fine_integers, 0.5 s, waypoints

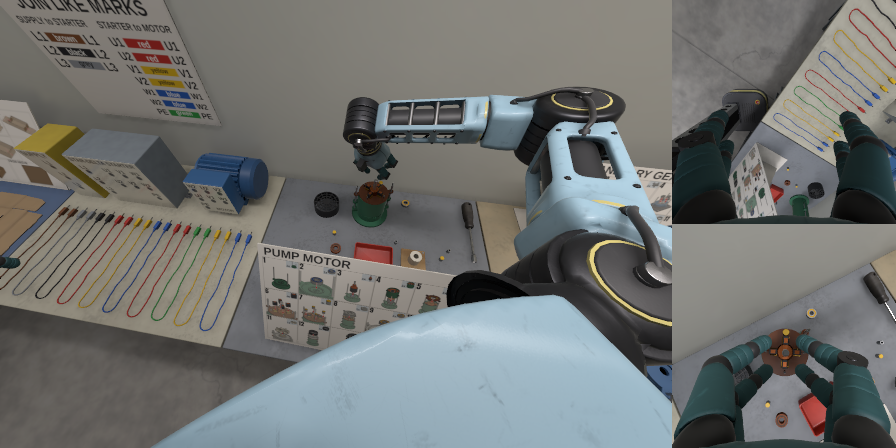R 503 -346 223, 20 -43 -88, -89 -46 2, 24, tips 18 -20 131, 19 20 131, -19 20 131, -19 -21 131. L 398 383 354, 0 0 -100, 100 0 0, 112, tips 19 66 131, 19 -66 131, -19 -66 131, -19 66 131. Base. Head -26 57. Camera 116 -30 686, 49 -24 -84, -43 -90 0
50288,-34601,22253,23980,-14599,5948,2442,1828,-2024,13124,1857,2037,13122,-1857,2036,13113,-1857,-2062,13096,39811,38283,35406,-22187,-22200,18,11170,1856,6610,13104,1857,-6610,13103,-1857,-6610,13103,-1857,6614,13101,0,0,0,-4496,9997

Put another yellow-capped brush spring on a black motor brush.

48433,-23382,14245,29434,-5840,5806,2427,1828,-2035,13121,1857,2058,13116,-1857,2099,13107,-1857,-2095,13090,39856,38339,35370,-22191,-22206,25,11170,1856,6610,13104,1857,-6610,13103,-1857,-6610,13103,-1857,6614,13101,-9,-2,-1,-4473,9997
